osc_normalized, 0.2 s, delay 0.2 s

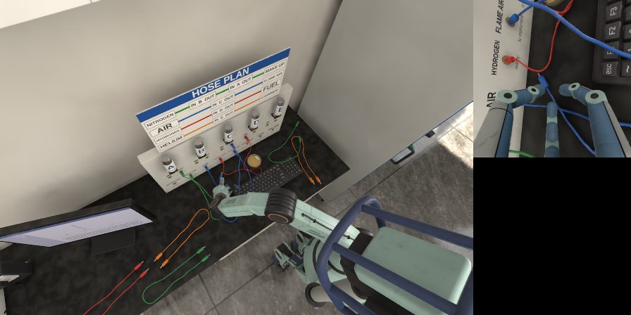R 567 279 47, 61 -40 -68, -57 37 -73, 28, tips 0 -22 146, 19 11 146, -19 11 146. Base. Camera 164 454 1216, 39 -26 -89, -53 -85 1

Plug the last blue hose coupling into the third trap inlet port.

[0.037, 0.003, 0.001, -0.007, -0.009, -0.078, 0.61, 0.000, 0.000, 0.000, 0.000, 0.000, 0.000, 0.000, 0.000, 0.000, 0.000, 0.000, 0.000]
